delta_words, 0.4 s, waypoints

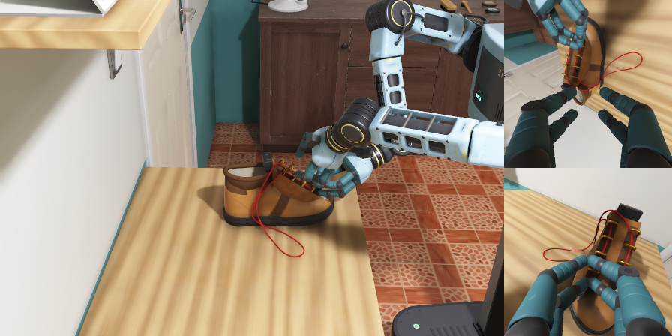R 163 778 1216, -87 37 -31, -41 -24 88, 0, tips 18 -7 130, 19 6 130, -19 7 130, -19 -6 130. L 117 650 1099, -36 75 56, -7 57 -82, 30, tips 19 23 131, 19 -23 131, -19 -23 131, -19 23 131. Base. Camera 875, 0 51 86, 100 0 0

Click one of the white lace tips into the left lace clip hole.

R left 4 up 1 tipaway 0t500502499i500496499m500497499r500503499 L near 1 close 1i500500500m500500500r500500500
